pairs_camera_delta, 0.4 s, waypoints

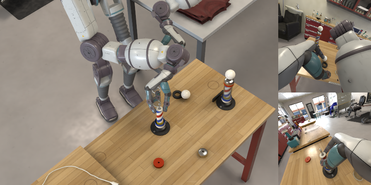R 87 69 1798, 13 99 5, -99 13 -3, 13, tips 22 35 153, 23 80 155, 9 56 78. L 142 -153 1966, -29 95 7, -90 -30 32, 39, tips 22 -17 154, 21 -98 155, 9 -54 93. Base. Camera 1565, -6 -64 -77

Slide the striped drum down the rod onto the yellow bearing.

R: position x=+0 y=+1 z=+0 rotation rx=+0.1 ry=+0.0 rz=+0.0 grip=+9 thumb thumb_x=+0 thumb_y=-9 thumb_z=+0 index index_x=-1 index_y=+8 index_z=+0 middle middle_x=+0 middle_y=-1 middle_z=+4 | L: position x=+0 y=+0 z=+0 thumb thumb_x=+0 thumb_y=+1 thumb_z=+0 index index_x=+0 index_y=+0 index_z=+0 middle middle_x=+0 middle_y=-1 middle_z=+0 | base forward=+0 left=+0 turn_left=+0.0
